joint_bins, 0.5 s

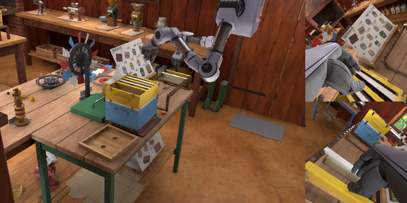R joints 19 16 66 57 -92 -97, 458 -279 173, -1 11 -99, 0 99 11, 22, tips 15 28 124, 22 65 125, 5 65 125, -11 40 66, -27 38 59. L joints -7 37 133 43 -75 -2, 431 298 408, 8 -5 -100, -87 48 -10, 23, tips 15 -28 125, 22 -66 125, 5 -65 125, -11 -40 66, -27 -38 60. Torso joints 788. Base. Camera -275 1758 962, 37 -81 -46, -89 -45 8

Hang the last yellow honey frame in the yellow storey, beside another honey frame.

128 129 128 128 128 128 57 128 128 128 128 128 128 128 128 128 128 128 128 128 128 128 129 126 128 127 127 127 60 128 128 128 128 128 128 128 128 128 128 128 128 128 128 128 128 130 124 124
